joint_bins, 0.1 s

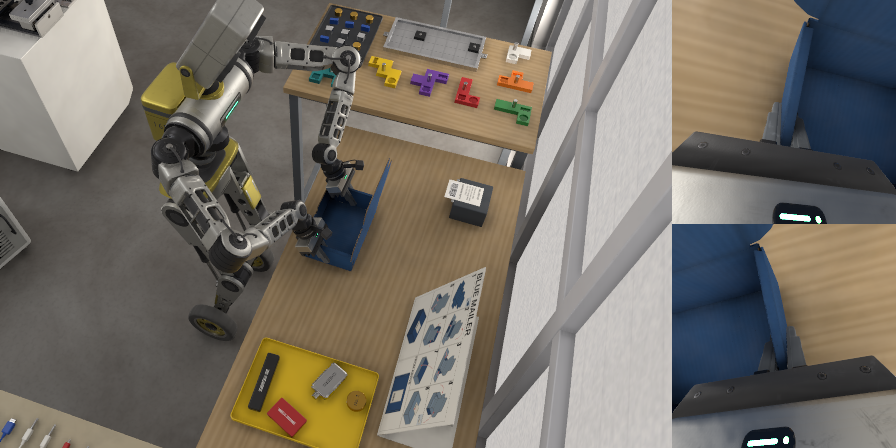R joints 78 36 -115 111 -145 64 -84, 451 -128 35, 50 1 -87, 1 -100 0, 9. L joints 85 28 -124 109 -144 61 -73, 450 112 27, 50 0 -87, 1 -100 1, 9. Torso joints 452. Base. Camera 783 -1021 1579, -19 54 -82, 93 36 3

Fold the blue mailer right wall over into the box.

128 128 128 128 128 128 128 11 128 128 128 128 128 128 128 0 128 128 128 128
